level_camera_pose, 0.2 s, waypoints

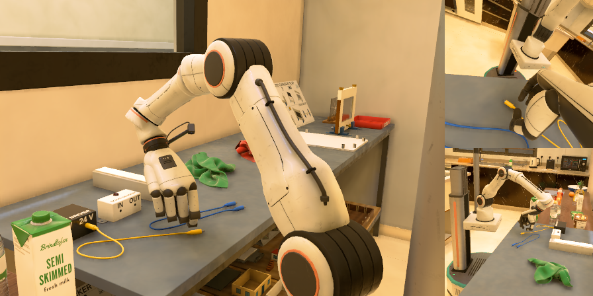R -83 425 976, 13 99 9, 44 2 -90, 9, tips 25 45 154, 25 89 157, 9 62 105, -14 57 93, -30 56 85. Base. Camera 456, 0 23 97, 100 -2 0
R479606494513599509544502410009t500500500i500500500m500500500r500500500l500500500 B500500500

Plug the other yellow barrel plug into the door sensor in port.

R479607494512599509544503410009m500501500
